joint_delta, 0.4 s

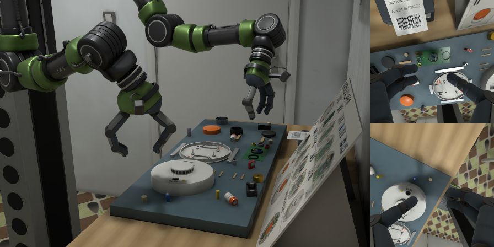R joints 21 -9 118 28 -83 131, 435 -309 136, -3 -5 -100, -86 -50 5, 52, tips 0 -35 132, 12 34 133, -12 34 133. L joints -11 31 66 40 -98 90, 623 47 135, 1 0 -100, -27 -96 -1, 51, tips 0 35 132, 12 -34 133, -12 -34 133. Torso joints 792. Base. Camera 798 -1022 431, -33 90 -28, 94 33 -3

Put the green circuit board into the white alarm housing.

R500500503500497501501t500500501i500500500m500500500 L500501500500499501501t500501501i500500500m500500500 T470 B500500500
